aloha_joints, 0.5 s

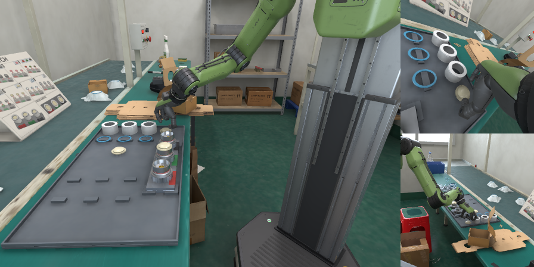R joints -15 40 103 -91 100, 325 -476 790, 0 -3 -100, -1 -100 3, 31, tips 15 15 108, 16 79 108, 6 44 74, -10 40 66. Torso joints 747. Base. Camera 790 221 1150, -62 -66 -43, -74 68 1
[-0.266, 0.695, 1.797, -1.593, 1.749, 0.32, 0.015, 0.015, 0.108, 0.016, 0.079, 0.108, 0.006, 0.044, 0.074, -0.010, 0.040, 0.066, 0.747, 0.000, 0.000, 0.000]

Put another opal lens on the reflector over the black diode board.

[-0.250, 0.661, 1.718, -1.523, 1.732, 0.26, 0.016, 0.019, 0.106, 0.017, 0.074, 0.108, 0.006, 0.044, 0.074, -0.010, 0.040, 0.066, 0.747, 0.000, 0.000, 0.000]
